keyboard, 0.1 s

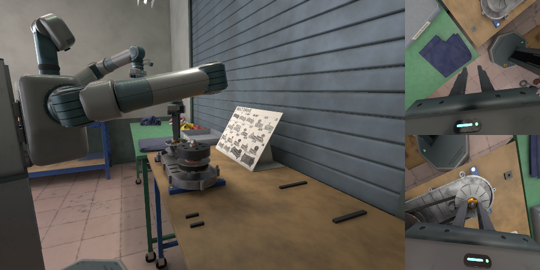R -133 233 1033, 0 100 0, 18 0 98, 28. L -372 47 1249, 0 100 0, -17 0 -99, 31. Base. Camera 1188, 0 21 98, 100 1 0

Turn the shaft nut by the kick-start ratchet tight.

-
